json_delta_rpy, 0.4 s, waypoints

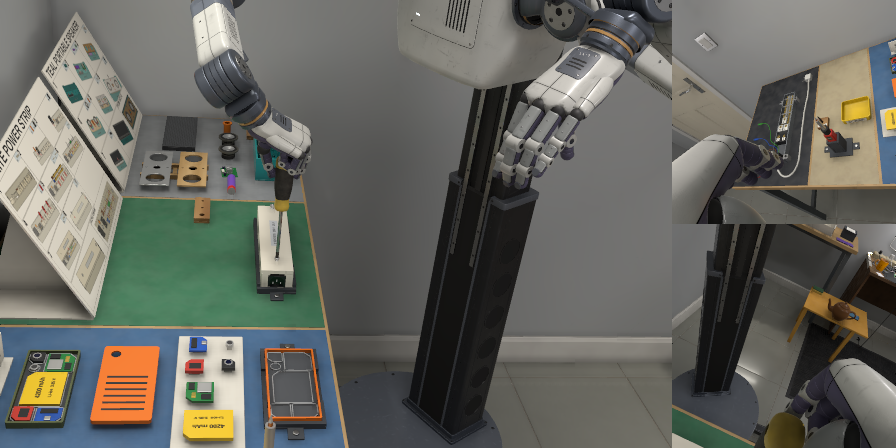R 417 -41 228, -15 -21 -97, -83 55 1, 14, tips 15 26 124, 15 67 125, 6 45 63, -10 43 56, -22 41 51. L 428 456 466, 0 0 -100, -100 0 0, 96, tips 15 12 123, 21 -106 124, 4 -106 125, -13 -107 122, -28 -104 102. Base. Camera 1181 961 846, -58 -65 -49, -78 62 10

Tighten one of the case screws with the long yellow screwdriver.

{"right": {"position": {"x": 0.9, "y": -1.0, "z": -2.1}, "rotation": {"roll": -0.1, "pitch": -0.2, "yaw": -52.2}, "grip": 0.01, "thumb": {"thumb_x": 1.9, "thumb_y": 24.0, "thumb_z": -7.0}, "index": {"index_x": 4.2, "index_y": -24.4, "index_z": -8.1}, "middle": {"middle_x": 0.0, "middle_y": 0.2, "middle_z": 0.6}, "ring": {"ring_x": -0.1, "ring_y": -0.5, "ring_z": 0.7}, "little": {"little_x": 0.7, "little_y": 0.0, "little_z": 0.6}}, "left": {"position": {"x": 0.5, "y": -1.0, "z": 0.2}, "rotation": {"roll": 0.1, "pitch": 0.0, "yaw": 0.0}}, "base": {"forward": 0.0, "left": 0.1, "turn_left": 0.0}}
